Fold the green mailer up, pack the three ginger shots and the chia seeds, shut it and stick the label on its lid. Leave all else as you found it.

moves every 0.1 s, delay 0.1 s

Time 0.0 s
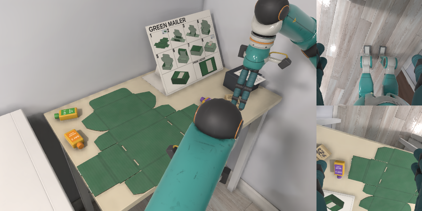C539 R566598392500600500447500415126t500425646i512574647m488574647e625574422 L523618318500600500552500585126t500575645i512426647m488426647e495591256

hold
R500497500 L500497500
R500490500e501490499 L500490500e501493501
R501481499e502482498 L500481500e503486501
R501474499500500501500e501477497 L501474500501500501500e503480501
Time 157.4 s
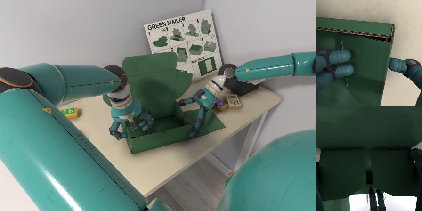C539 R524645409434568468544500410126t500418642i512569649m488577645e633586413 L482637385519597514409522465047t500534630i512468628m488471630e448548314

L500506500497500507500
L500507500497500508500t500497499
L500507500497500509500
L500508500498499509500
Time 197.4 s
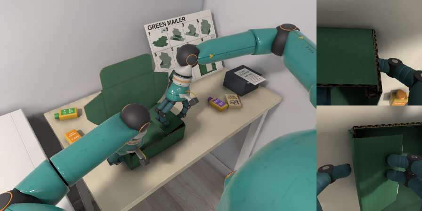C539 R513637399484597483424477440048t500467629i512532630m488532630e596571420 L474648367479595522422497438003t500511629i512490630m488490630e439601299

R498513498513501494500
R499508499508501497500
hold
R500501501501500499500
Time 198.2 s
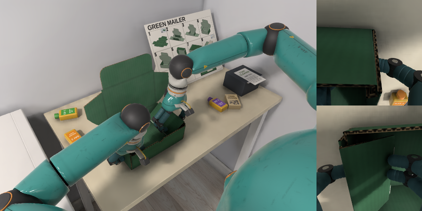C539 R512641399491600499422492438048t500467629i512532630m488532631e588570419 L474648367479595522422497438003t500511629i512490630m488490630e439601299

R502507500505500502500m500501500
R503508500506501502500t500504499i500497499m500499500
R503508500506501503500i500496500m500499500
R503508500506500503500e504510501
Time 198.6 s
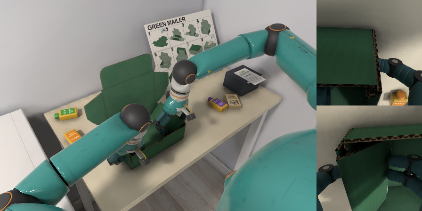C539 R513644399487599506422493438046t500468630i512532630m488530631e589570420 L474648367479595522422497438003t500511629i512490630m488490630e439601299

R503507500505500503500t500504499i500496500m500497499e507523501
R502507500505500503500i500496500e511538501
R502506501506500504500m500497500e511546498
R503507503506501503500t500502500i500497500m500498500e510539497
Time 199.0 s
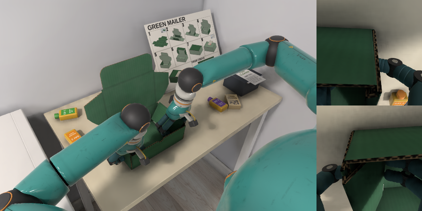C539 R514647399482597513422494438039t500472628i512528630m488528630e592580420 L475648367479595522422497438003t500511629i512490630m488490630e438601299

R503505503506501503500m500498500e508525497
R503504502t500502500i500496500e505514498
Ri500495499m500498499
R502502502t500503499m500497499
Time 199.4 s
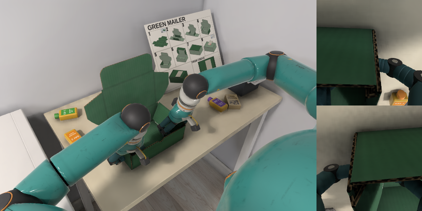C539 R515648400478596519421495438036t500474629i512528630m488526630e595592419 L475648367479595522422497438003t500511629i512490630m488490630e438601299

Rt500503499i500494499m500496499
R502501502t500503499
R503501502t500503499i500494498m500496499
Ri500493498m500495499
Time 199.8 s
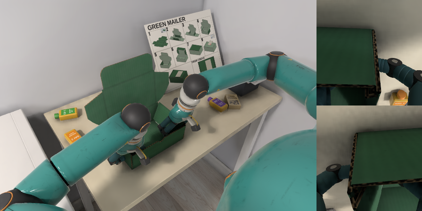C539 R515649400478596519422495438032t500477627i512527630m488525630e596592419 L475648368479595522422497438003t500511629i512490631m488490630e439601299

R502501502t500503500
R502501502t500503500i500492498m500494499
Rt500503499i500492497m500494498
Rt500504499i500491497m500493498
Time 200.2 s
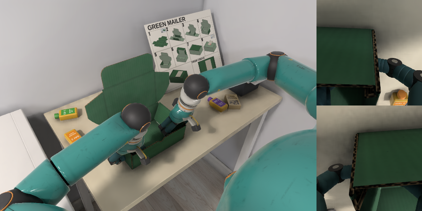C539 R515649400478596519422495438027t500480627i512525630m488523630e596592419 L475648368479595522422497438003t500511629i512490631m488490630e439601299

Rt500504499i500491497m500493498
Rt500505499i500490497m500492498
Rt500505498i500490497m500492497 Lt500486490i500511495m500513491
R501500501501500499500t500506498i500490497m500492497 Lt500495497i500504498m500505497
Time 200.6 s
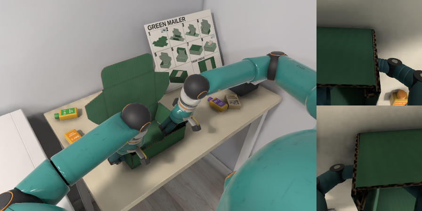C539 R516649401479596520422495438023t500482627i512522630m488521630e596592419 L475648368479595522422497438003t500511629i512490631m488490630e439601299

R501499501502500498500t500507498i500490496m500492497 L499498499t500501500i500499500m500499500
R501499501502500498500t500507498i500489496m500491497 L499488500t500502500i500498500m500498500
R501500501502500498500t500508497m500491496 L500476500t500504500i500497500m500497500
R501500501502500497500t500508496i500489495m500491496 L501470500t500504500i500497500m500497500
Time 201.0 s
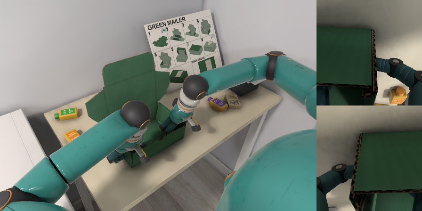C539 R516649401481596522421499438017t500484627i512519630m488517629e595592419 L475645368479595522422497438008t500513629i512487631m488487631e438600299

Rt500509496i500489495m500491496 L501470501t500508500i500492499m500492499e501490507
R500500500501500499500t500509496 L501470501e502491507
Rt500510496i500490495m500491496 L502473501i500495500m500496500e502491508
Ri500489495m500490495 L502484500i500499500
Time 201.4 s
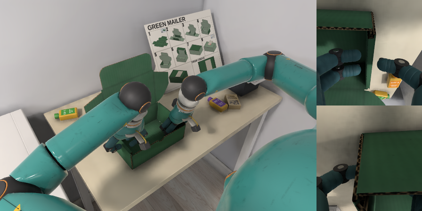C539 R516649401483596524421502438012t500486626i512516630m488515629e593592419 L475631368479595522422497438022t500520629i512480630m488480630e438595302

Rt500510495i500488495m500489495 L501495500
Rt500510495m500488495
Rt500511495i500488494
Rt500511495i500488494m500488494
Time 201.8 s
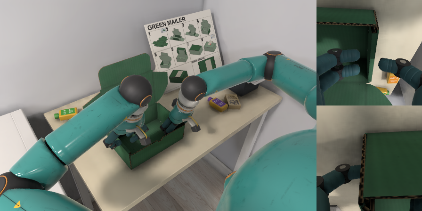C539 R516649401483596524421502438007t500489626i512513630m488513629e593592419 L475629368479595522422497438024t500521629i512480630m488480630e439594303

Rt500511495i500488494m500488494
Rt500511494i500487493m500487493
Rt500512493i500486492m500486492
Rt500512494i500487492 L501497502501500497500t500494500i500505500m500505500
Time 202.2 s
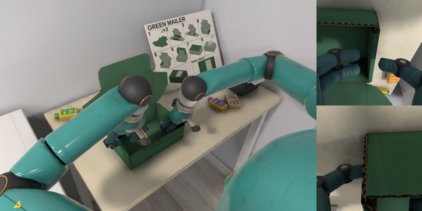C539 R516649401483596524421502438005t500490626i512512630m488512630e593592419 L475629368479595522422497438024t500521629i512480630m488480630e439594303

Rt500508496i500489494m500489494 L504491507504502491500
Rt500506499i500492496m500491496 L506487511506503486500i500505500m500505500
Rt500503500i500494497m500493497 L507485512506503484500t500497500i500505500m500505500
Rt500502500i500495497m500495497 L506485511506503484500i500505500m500505500
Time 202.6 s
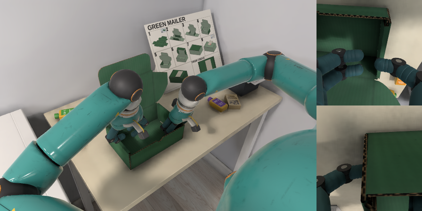C539 R516649401483596524421502438005t500490627i512512631m488512631e593592419 L478625371494596529421513440013t500516629i512485630m488485631e438594301

Rt500501501i500496498 L506486511507503484500t500498500i500505500m500505500
Rt500500501i500497498m500497498 L507486512507503484500t500497500i500505500m500505500
Rt500499501i500498499m500498498 L508485512507504484500t500496500i500505500m500505500
Rt500499501i500499499 L510488514507503485500t500496500i500505500m500505500
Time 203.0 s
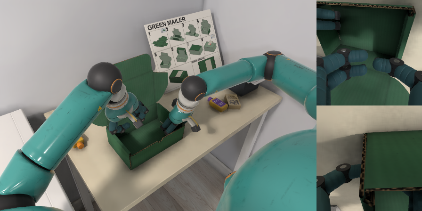C539 R516649401483596524421502438006t500489628i512512631m488512631e593592419 L481619376515592537424534445006t500513629i512490631m488490631e437597297

L515491519506503486500t500496500i500504500m500504500
L521496524505503487500t500496500i500503500m500503500
Rt500501500m500498499 L528501530505502488500t500496500
Rt500502499i500498499 L532504533505502489500t500499499i500502499m500502499
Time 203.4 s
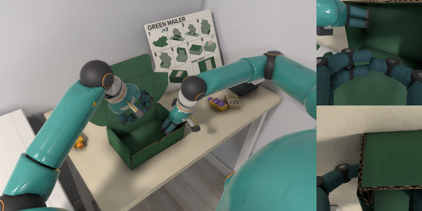C539 R516649401483596524421502438007t500487629i512512631m488512630e593592419 L489615387537581545432557454000t500508629i512495631m488495631e439602300

L534504534505502490500t500493495i500507496m500507496
L534504535505502490500t500487490i500512492m500512492
Rt500503499 L534505535505502489500t500483487i500515490m500515490
L534505535505502489500t500486489i500511492m500511492
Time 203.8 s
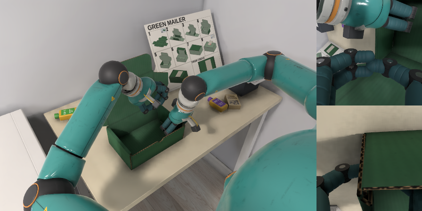C539 R516649401483596524421502438007t500488629i512512631m488512630e593592419 L504616402551571549440570461000t500504627i512499628m488499628e448608310

L534505534505502490500t500492495i500507496m500506496
L527510529504501492500t500494497i500504497m500504497
L512521517t500493496i500505497m500505497
Rt500501499 L499525506501500499500i500506496m500506496
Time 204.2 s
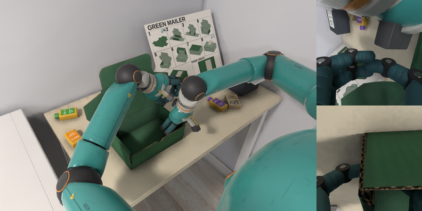C539 R516649401483596524421502438006t500488629i512512631m488512630e593592419 L516620416561561551449579467000t500503627i512499629m488499629e459612320

L496519501
L498512499i500506496m500506496
L499509499
Rt500502499 L499508499t500494496i500506497m500506497
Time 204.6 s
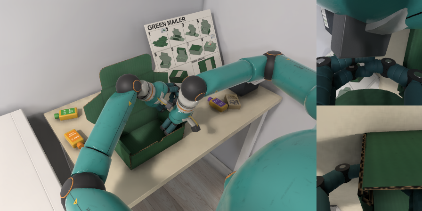C539 R516649401483596524421502438007t500488628i512512631m488512630e593592419 L515627417561560552449580468000t500502627i512499629m488499629e461616318

L499510499t500496497i500505497m500505497
L499511499t500498498i500504498m500504498
L499513499t500499500i500502499m500502499
L499513499t500499499
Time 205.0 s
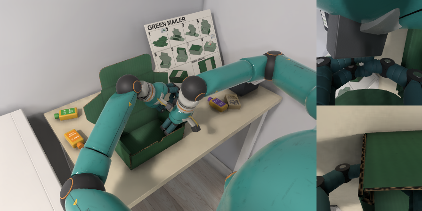C539 R516649401483596524421502438007t500488628i512512631m488512630e593592419 L515628416561560552449580468000t500501627i512498629m488498629e461616318

Lt500500499
L499511500t500501500
hold
Lt500500499
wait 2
Ri500499500 L499513500500500498500
L499514500
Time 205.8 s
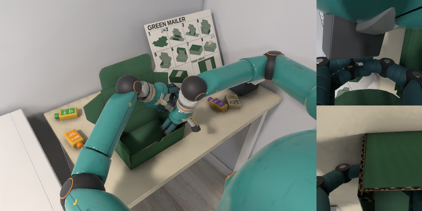C539 R516649401483596524421502438007t500488628i512512631m488512630e593592419 L515628416560561552448579467000t500501627i512497630m488497630e461616318

L499516500t500501500
L499517500i500503499m500503499
Rm500499500 Lt500502501
Rt500501499 Lt500503501i500502499m500502499
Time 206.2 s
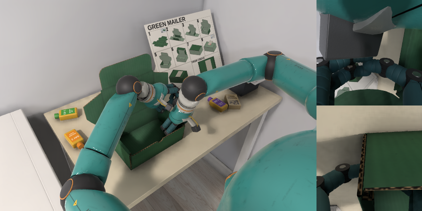C539 R516649401483596524421502438007t500488629i512512631m488512630e593592419 L515628416560561552448579467000t500500627i512497630m488497630e461616318

Lt500504502i500501500m500501500
hold
Lt500503501i500503499m500503499
Rt500501500i500499500 Li500503499m500503499
Ri500499500
Rt500499500i500501500m500501500
Rt500498500i500502500m500502500
Rt500497500i500503500m500503500
hold
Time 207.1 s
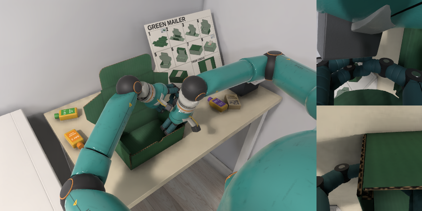C539 R516649401483596524421502438009t500486629i512513631m488513631e593592419 L515628416560561552448579467000t500500627i512496630m488496630e461616318

hold
Ri500501499
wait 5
R499501502
hold
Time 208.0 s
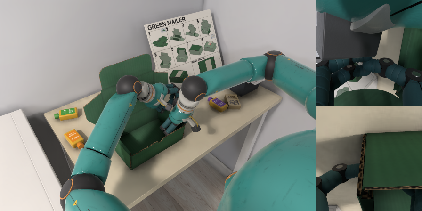C539 R516649401483596524421502438014t500484629i512515631m488515631e593592419 L515628416560561552448579467000t500500627i512496630m488496630e461616318

hold
hold
hold
hold
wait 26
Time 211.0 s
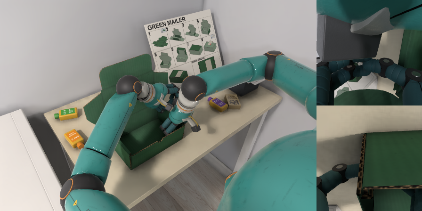C539 R516649401483596524421502438014t500484629i512515631m488515631e593592419 L515628416560561552448579467000t500500627i512496630m488496630e461616318

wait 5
L500516500e500507494
Le491496494
Le484486495
Le483482496
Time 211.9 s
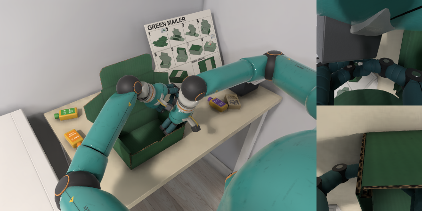C539 R516649401483596524421502438014t500484629i512515631m488515631e593592419 L515628416560561552448579467000t500500627i512496630m488496630e459614318

Le485481496
L500516499e487480497
Le489480498
Le491480500
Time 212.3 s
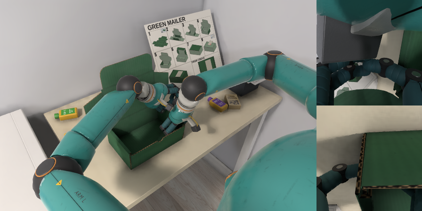C539 R516649401483596524421502438014t500484629i512515631m488515631e593591419 L515628417560561552448579467000t500500627i512496630m488496630e451601318

Le493481501
L500517499e496482501
Le498483502
Lt500504501e499485502
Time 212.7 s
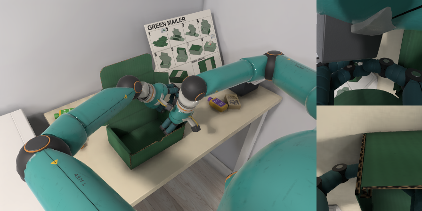C539 R516649401483596524421502438014t500484629i512515631m488515631e593592419 L515628417560561552448579467000t500500627i512496630m488496630e448587319

Li500502499m500502499e500494501
hold
Lt500503501i500503499m500503499
Lt500501499i500505498m500505498
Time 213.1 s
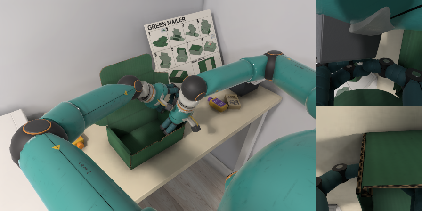C539 R516649401483596524421502438014t500484629i512515631m488515631e593592419 L514628417559561553448579467000t500500627i512495630m488495630e448578320

hold
Lt500502500i500504498m500504498
Li500504499m500504499
hold
hold
Lt500504501i500503499m500503499
Lt500504502i500502500m500502500
hold
hold
Lt500506502i500501500m500501500
hold
hold
Lt500505502
Lt500504501i500502499m500502499
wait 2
Lt500502501i500504499m500504499
Rt500495500i500505500m500505500 L500513498t500502500
L499507497t500503501i500503499m500503499
L500500497t500506502i500501500m500501500
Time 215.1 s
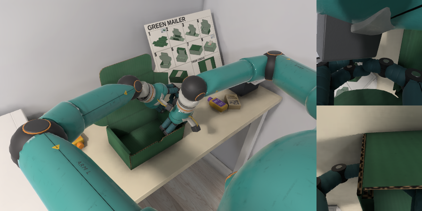C539 R516649401483596524421502438018t500482629i512517631m488517631e593592419 L514628416559561552448579467000t500500627i512496630m488496630e448578320

L500493496t500504501i500502499m500502499
R500500500 L492488489500502501500t500497497i500506497m500506497
L478485478500504506500t500489492i500511493m500511493
L468486470499506509500t500490493i500509494m500509494
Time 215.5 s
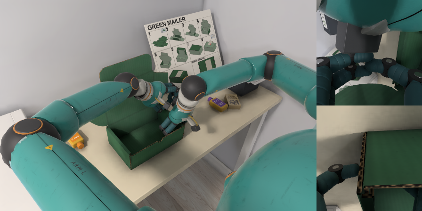C539 R516649402483596524421502438024t500479629i512520631m488520631e593592419 L513625414560562551447579467000t500503628i512497630m488497630e446576318

L466486468498507510500t500496498i500504498m500504498
R500494500 L466486468498508511500t500499500i500501499m500501499
R500482500 L466486467498508511500i500502499m500502499
R500473500 L466486467498507511500t500497499i500503498m500503498
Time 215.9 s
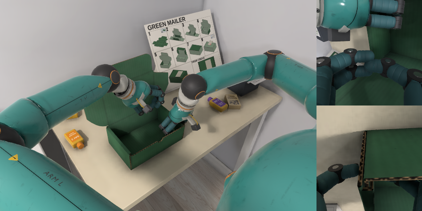C539 R516648401483596524421502438024t500479629i512520631m488520631e593591419 L499619400555571544433569471000t500502627i512498630m488498630e438568306

R500470500 L466487467498507511500t500496497i500504497m500504497
R500470500500500499500 L468488469498507512500t500497498
R500470500 L470491470497508512500
R504476502500496499500 L473495472497508513500t500496497i500505497m500505497
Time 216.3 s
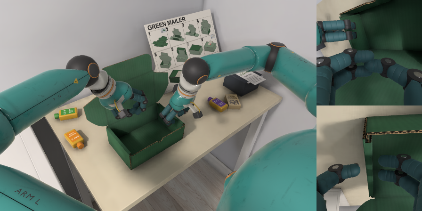C539 R516633401484596524421502438024t500479629i512520631m488520631e592585420 L483613383544582536418554478000t500502627i512498629m488498630e433560293

R510484506499489498500e515485502 L476500474497508514500t500495497
R515490509498485497500 L478503475497509514500
R516492510498483497500 L479503476498509514500
R515492509499483497500 L479504476498509515500t500496498i500504498m500504498
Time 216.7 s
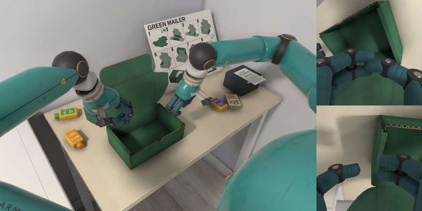C539 R521626404483596520433503426024t500479629i512520631m488520631e598579421 L473613371531591527407535488000t500502627i512498629m488498629e432556285

R515491509499483497500 L480504475497510515500t500497498
R516491509499483497500 L480504476497509515500i500503498m500503498
R516492510498484497500 L480504476498509515500t500498499
R515492510498484497500 L480504475498509515500e500491484
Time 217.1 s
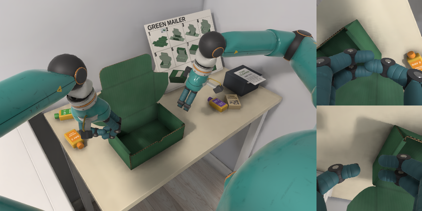C539 R527623408482597515451505413024t500479629i512520631m488520631e607575420 L465614361515597521401516499000t500502627i512498630m488498630e432553279

R515492509499483497500 L480504475497509515500t500497498
R516491509499483497500 L484503481498507511500
R516491510499484497500 L493503492499503505500t500496498
R512493508499487498500 L498501498i500504497m500504497
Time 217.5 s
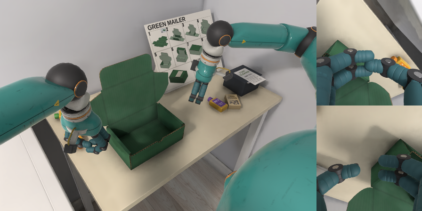C539 R533619412484598508475504403024t500479629i512520631m488520631e615572419 L456616351498599517401496511000t500502627i512498630m488498630e431550272

hold
Lt500497498i500503498m500503498
Li500504498m500504498
hold
